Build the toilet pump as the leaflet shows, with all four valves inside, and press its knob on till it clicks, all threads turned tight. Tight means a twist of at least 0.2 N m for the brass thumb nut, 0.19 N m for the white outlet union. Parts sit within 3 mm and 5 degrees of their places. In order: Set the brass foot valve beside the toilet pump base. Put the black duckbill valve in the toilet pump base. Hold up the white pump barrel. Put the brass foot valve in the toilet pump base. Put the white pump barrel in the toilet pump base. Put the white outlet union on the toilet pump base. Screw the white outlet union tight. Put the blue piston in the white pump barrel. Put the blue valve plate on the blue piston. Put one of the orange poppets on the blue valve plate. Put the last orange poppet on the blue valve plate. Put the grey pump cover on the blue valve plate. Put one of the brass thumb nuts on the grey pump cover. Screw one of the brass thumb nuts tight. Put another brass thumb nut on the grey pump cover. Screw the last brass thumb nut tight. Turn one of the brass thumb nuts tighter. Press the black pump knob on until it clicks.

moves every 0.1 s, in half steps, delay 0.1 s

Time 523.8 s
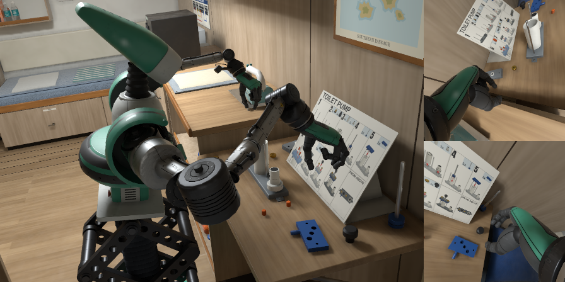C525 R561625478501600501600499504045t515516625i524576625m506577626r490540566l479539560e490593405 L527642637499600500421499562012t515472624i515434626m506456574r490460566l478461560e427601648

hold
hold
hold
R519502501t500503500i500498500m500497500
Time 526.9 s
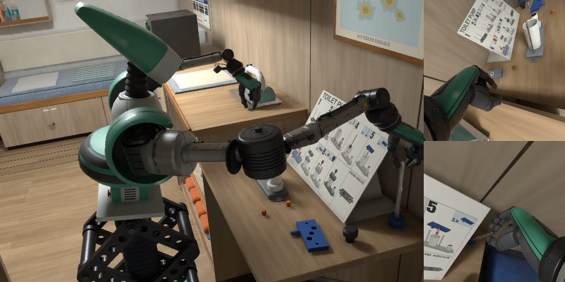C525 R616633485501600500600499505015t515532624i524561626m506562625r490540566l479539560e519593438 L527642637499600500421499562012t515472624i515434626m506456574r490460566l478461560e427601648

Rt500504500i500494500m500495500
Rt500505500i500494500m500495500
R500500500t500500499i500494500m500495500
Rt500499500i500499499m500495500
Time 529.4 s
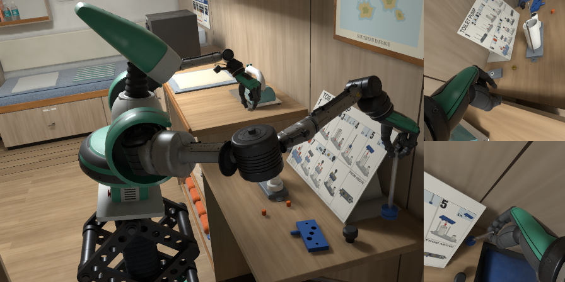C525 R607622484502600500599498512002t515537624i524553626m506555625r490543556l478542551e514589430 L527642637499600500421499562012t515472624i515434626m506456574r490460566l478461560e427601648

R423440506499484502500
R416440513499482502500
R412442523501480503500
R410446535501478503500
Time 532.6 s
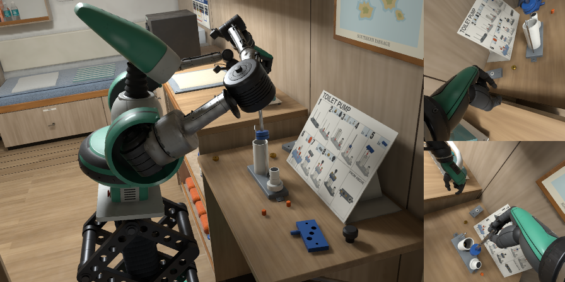C525 R528595570502600501573498568001t515538624i523553626m506555625r490543556l478542551e516567469 L526642637499600500421499562012t515472624i515434626m506456574r490460566l478461560e427601648

hold
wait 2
R504512495500500500500
R501508496502500501500
R501504498504500500500
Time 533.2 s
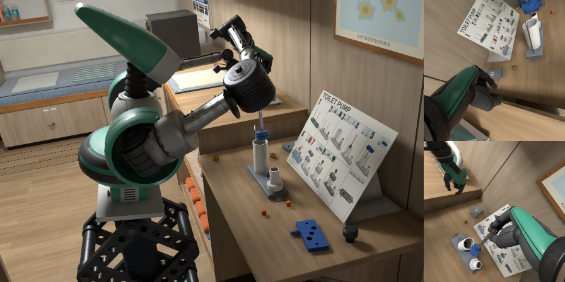C525 R528595570502600502573497568001t515538624i523553626m506555625r490543556l478542551e517567468 L526642637499600500421499562012t515472624i515434626m506456574r490460566l478461560e427601648

R498500499507500498500e499496487
R499500497509500499500
R498500495509500499500
R498500493511502498500
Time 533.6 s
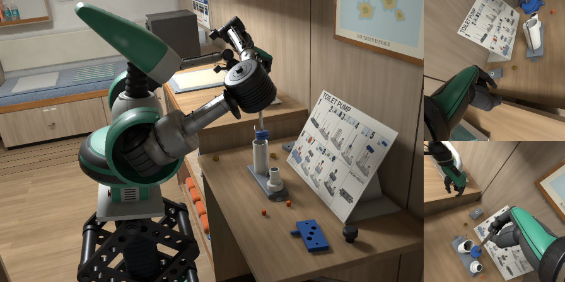C525 R528594570503600506573494568002t515538624i523553626m506555625r490543556l478542551e516566467 L527642637499600500421499562012t515472624i515434626m506456574r490460566l478461560e427601648

R498500493511500498500t500514495m500491495
R500500494511500498500
R500500494511500500500
R498500495513500499500
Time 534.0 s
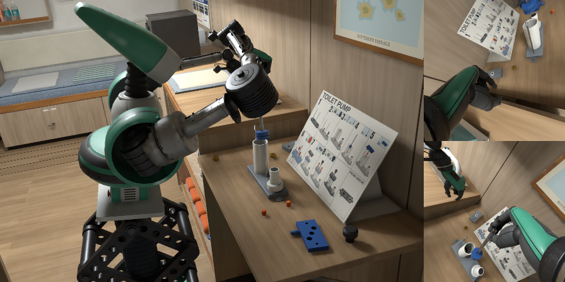C525 R528594569504599513573488567002t515538624i523553626m506555625r490543556l478542551e517568463 L527642637499600500421499562012t515472624i515434626m506456574r490460566l478461560e427601648

R498500495513500499500
R498500495511500498500
R500498496511500500500
R499500497511500498500
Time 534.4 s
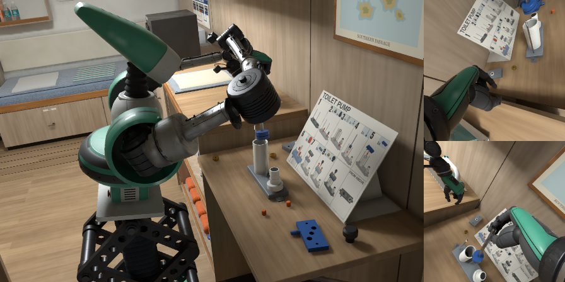C525 R527594569505598520573482566002t514537624i523554626m506555625r490543556l478542551e517570458 L527642637499600500421499562012t515472624i515434626m506456574r490460566l478461560e427601648

R499500497513500499500
R498502495511500498500
R499504497509500499500
R501508498
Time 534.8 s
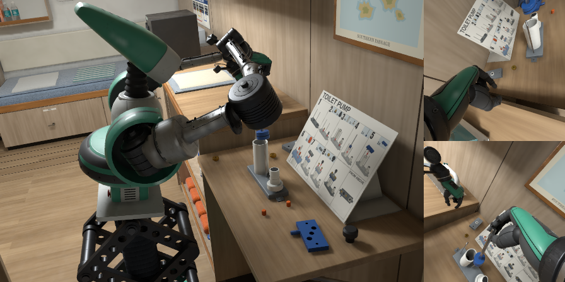C525 R527594568506596528573476564002t514537624i524555626m506555625r490543556l478542551e518572454 L527642637499600500421499562012t515472624i515434626m506456574r490460566l478461560e427601648

R500514500
R500498500
R502498501m500492497
Ri497487495
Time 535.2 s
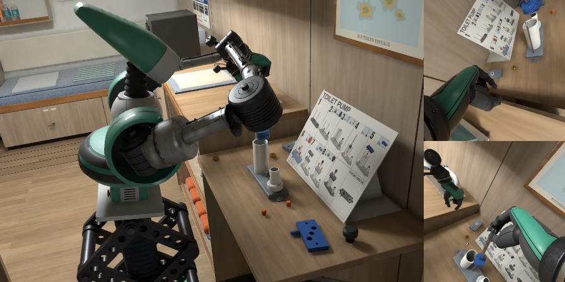C525 R527594568506595529573476564003t515538624i524555626m506555624r490543556l478542551e518572454 L526642637499600500421499562012t515472624i515434626m506456574r490460566l478461560e427601648

hold
hold
hold
R499496502
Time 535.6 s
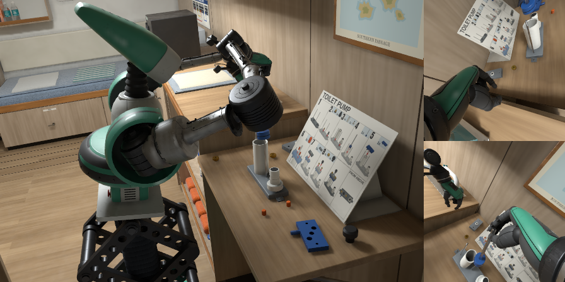C525 R527594568506596529573476564003t515537624i524555626m506555625r490543556l478542551e518572454 L527642637499600500421499562012t515472624i515434626m506456574r490460566l478461560e427601648

R500492500
R500490500
hold
hold
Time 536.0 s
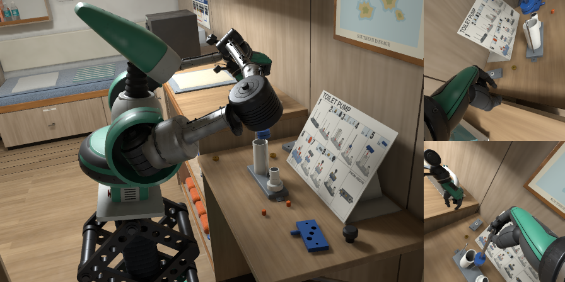C525 R527593568506596529573476564003t514537624i524554626m506555625r490543556l478542551e518572454 L527642637499600500421499562012t515472624i515434626m506456574r490460566l478461560e427601648

hold
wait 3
R498498499504498501500
R498498499508498501500
R499498497512500502500
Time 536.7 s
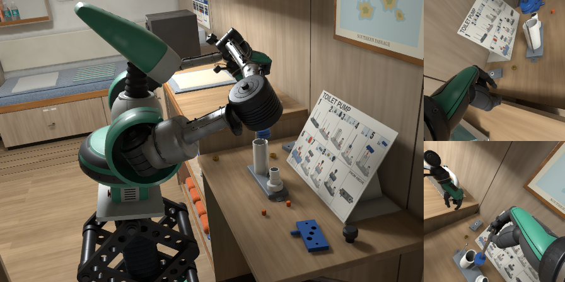C525 R527593568505595530573476564003t514537624i524554626m506555625r490543556l478542551e518572454 L527642637499600500421499562012t515472624i515434626m506456574r490460566l478461560e427601648

R501498498514500503500
R501498498513500505500
R498500499513500505500
R499500497514500503500
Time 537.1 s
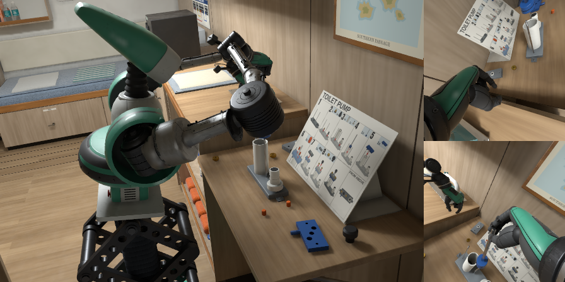C525 R527593568504593536573473563003t514536624i524555626m506554625r490543556l478542551e518575451 L527642637499600500421499562012t515472624i515434626m506456574r490460566l478461560e427601648

R501500498514500503500
R501502498513500505500m500494498
R500502500511500504500
R500504500510500502500
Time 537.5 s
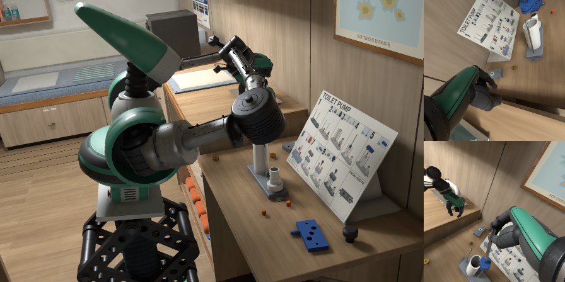C525 R527593567501590544574470560004t514536624i524555626m506554624r490543556l478542551e519578448 L527642637499600500421499562012t515472624i515434626m506456574r490460566l478461560e427601648

R497508501
R498510499
R500512500
R500516500t499517494m500496498
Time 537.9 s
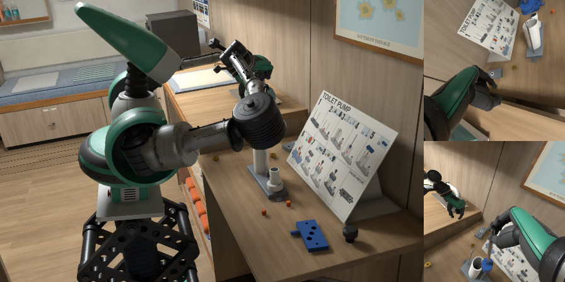C525 R527594567501588547574468559004t515536625i524556627m506553624r490543556l478542551e519579447 L527642637499600500421499562012t515472624i515434626m506456574r490460566l478461560e427601648

R500498500
R503496499
hold
hold
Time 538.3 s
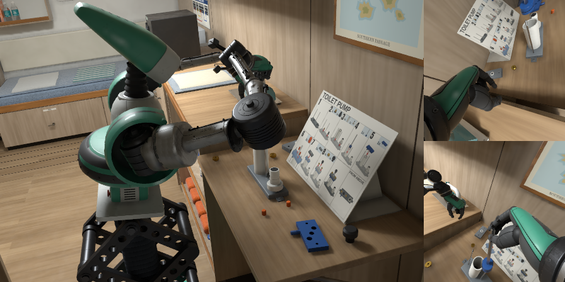C525 R527594567501588547574468559004t514536624i524556627m506554624r490543556l478542551e519579447 L527642637499600500421499562012t515472624i515434626m506456574r490460566l478461560e427601648

hold
hold
R502494501
R502490501
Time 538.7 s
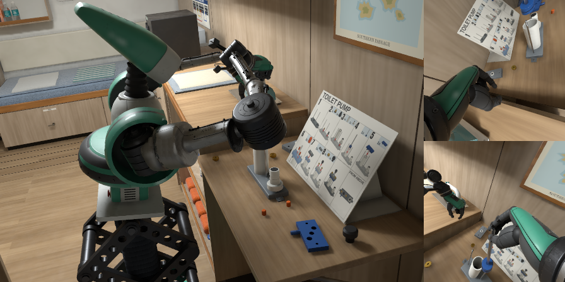C525 R527594567501588547574468559004t514536624i524556627m506554624r490543556l478542551e519579447 L527642637499600500421499562012t515472624i515434626m506456574r490460566l478461560e427601648

R500488500i497485494
hold
hold
hold
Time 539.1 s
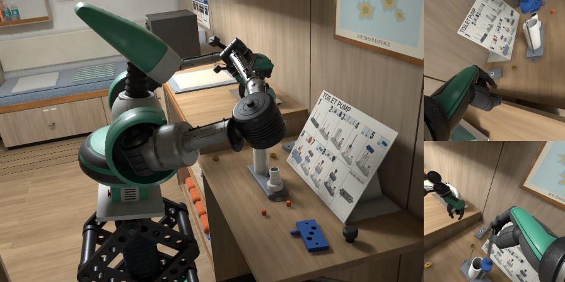C525 R527592567500588547574468559004t514536624i525555626m506554624r490543556l478542551e519579447 L527642637499600500421499562012t515472624i515434626m506456574r490460566l478461560e427601648

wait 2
R499498502
hold
Rt500516494i495485493m500496499
R500498500
hold
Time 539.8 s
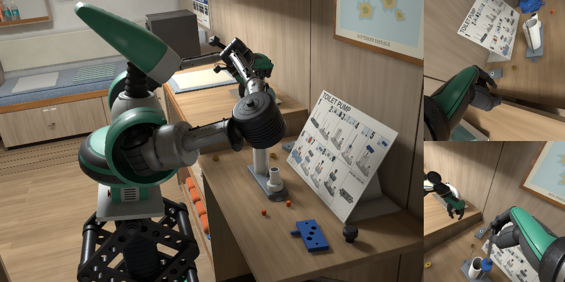C525 R527592567500588547574468559004t514536624i524555626m506554624r490543556l478542551e519579447 L527642637499600500421499562012t515472624i515434626m506456574r490460566l478461560e427601648

R500498500503500503500
R500498500504500506500
R501498498507500509500
R501498498507498509500t502517495i498487495
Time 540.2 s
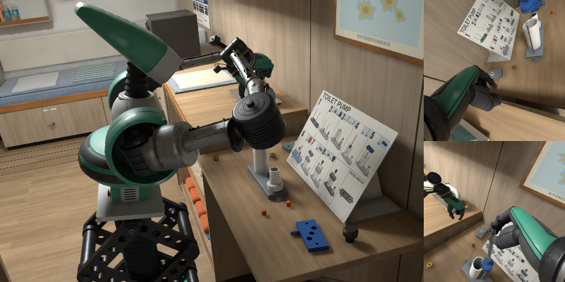C525 R527592567498588548575470559004t513535624i523554625m506555625r490543556l478542551e519580446 L527642637499600500421499562012t515472624i515434626m506456574r490460566l478461560e427601648

R503498499507498509500
R502498501507500509500
R500498500507500511500
R500498500505500510500
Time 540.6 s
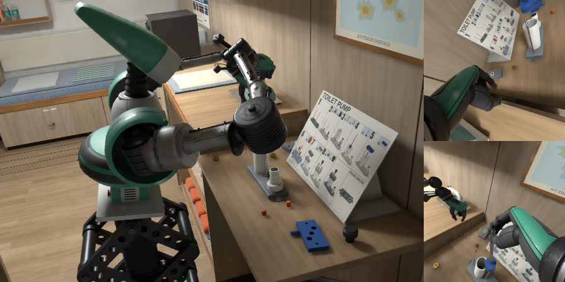C525 R527592567492585551577472558004t513535625i524554626m506555625r490543556l478542551e519582445 L527642637499600500421499562012t515472624i515434626m506456574r490460566l478461560e427601648

R503498499505500508500
R503500499507500509500
R501500498507500509500
R500502500505500508500t503518494i496487494
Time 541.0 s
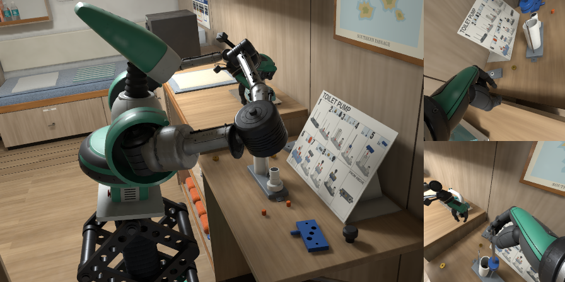C525 R527592567487583554578475557004t513535625i524554626m506555625r490543556l478542551e519583445 L527642637499600500421499562012t515472624i515434626m506456574r490460566l478461560e427601648

R500504500504500506500
R500508500
R498510499
R497510501t504518494i498489496
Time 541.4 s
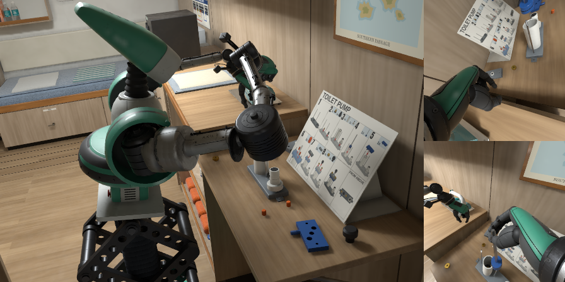C525 R527593567484581556579477556004t513535625i522553625m506555625r490543556l478542551e519585444 L527642637499600500421499562012t515472624i515434626m506456574r490460566l478461560e427601648

R499510502
R500514500
R500498500
Rt500518494i498489495m500493497
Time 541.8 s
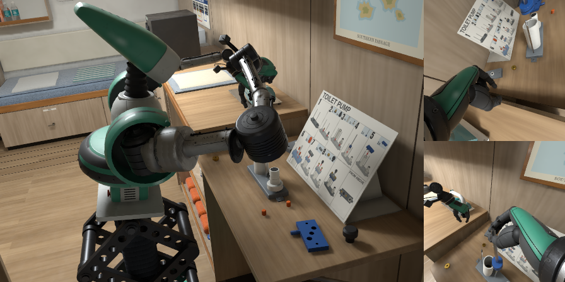C525 R527595567484581556579477556000t516541623i522549624m506553624r490543556l478542551e519586444 L526642637499600500421499562012t515472624i515434626m506456574r490460566l478461560e427601648

Rt502513495i500494497m500495497
hold
Rm500496498
hold
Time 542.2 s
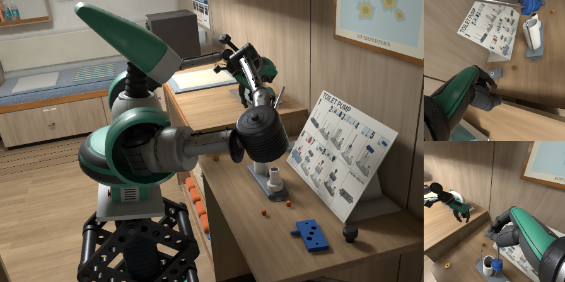C525 R527593567484581556579477556000t515543623i524550624m506550623r490543556l478542551e519586444 L527642637499600500421499562012t515472624i515434626m506456574r490460566l478461560e427601648

hold
hold
R500500500t500503499i499497499m499500500r500501498l500501498
Rt500499500i499500500m500502501r500501499l500500499
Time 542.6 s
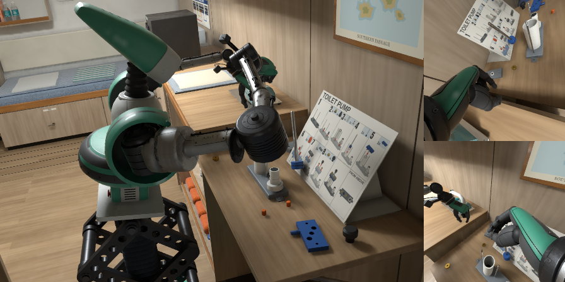C525 R527593567484581556579477556000t516543623i524550624m506550623r490543556l478542551e519586444 L527642637499600500421499562012t515472624i515434626m506456574r490460566l478461560e427601648

Rt499499500r500500502l501499501
Rr500499504l501498503
Rt500501500l501499504
Rt501505498i499497499m500499499r500499503
